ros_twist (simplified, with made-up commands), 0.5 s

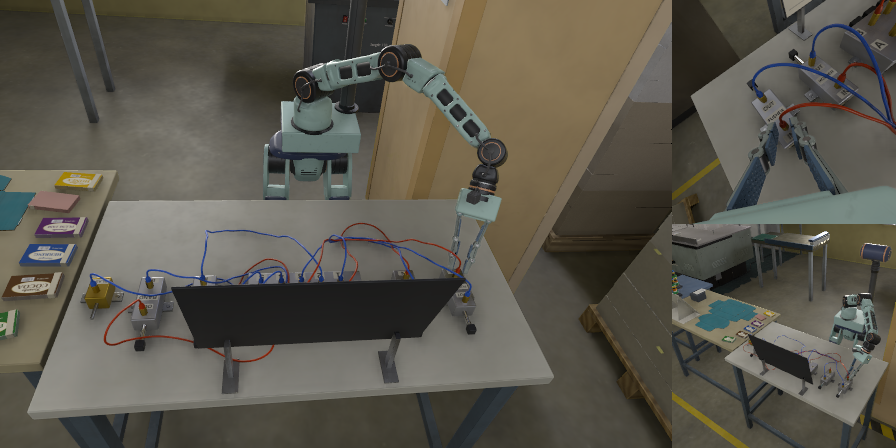R 701 324 1008, 54 -23 -81, -41 -91 -1, 23. Base. Camera 1406 -137 1809, -72 14 -68, 11 99 9

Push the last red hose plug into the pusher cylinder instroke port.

twist: {linear: {x: -0.034, y: 0.013, z: 0.059}, angular: {x: 0.00, y: 0.00, z: 0.00}}
gripper: {position: 0.024}
cmd_vel: {linear: {x: 0.000, y: 0.000}, angular: {z: 0.000}}
